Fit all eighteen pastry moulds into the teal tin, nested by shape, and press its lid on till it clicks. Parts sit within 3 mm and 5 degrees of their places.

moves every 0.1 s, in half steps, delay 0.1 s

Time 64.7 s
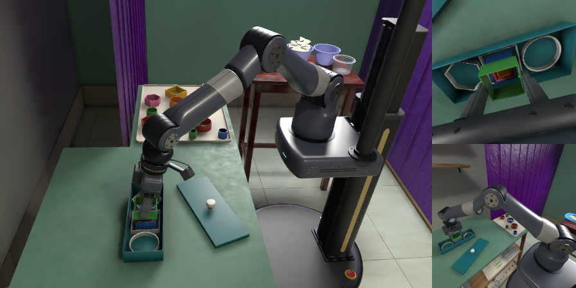C535 R465675427480598498511500401057e536584480

R500508502
R502508502
R502508502
R502508502
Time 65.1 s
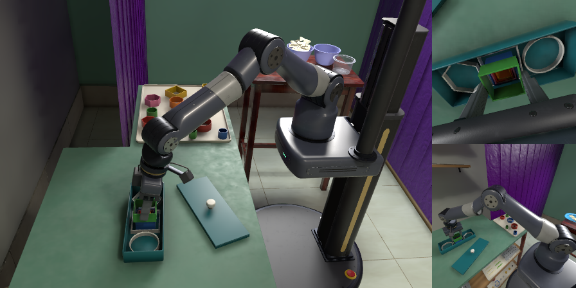C535 R465677427480598498511500401057e535585479

R502508502
R502510502
R502508502
R502508502
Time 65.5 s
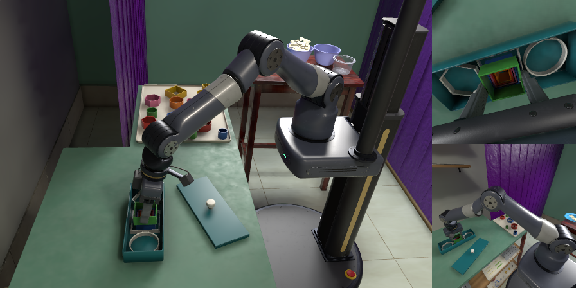C535 R465680427480598498511500401057e535586479

R500508502
R500508502
R500506502
R502508502
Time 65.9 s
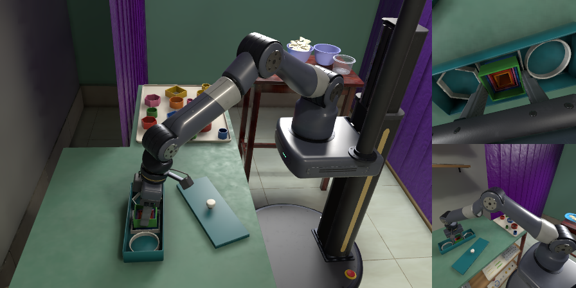C535 R465682427480598498511500401057e534588478

R502508502
R502508502
R502508502
R502506502
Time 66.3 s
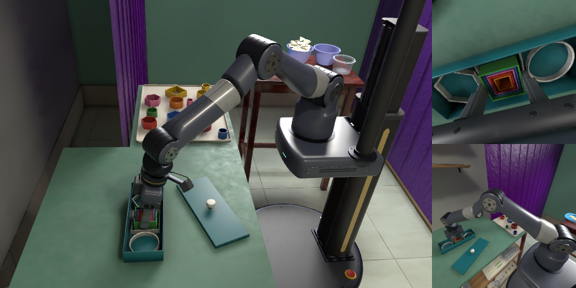C535 R465684427480598498511500401057e534589478

hold
hold
hold
R500498502500500502510
R500498502500500502508
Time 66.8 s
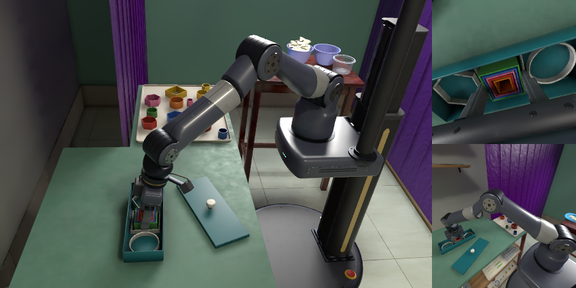C535 R465685427480598498511500401057e534589478

hold
hold
R502490502
R502478502
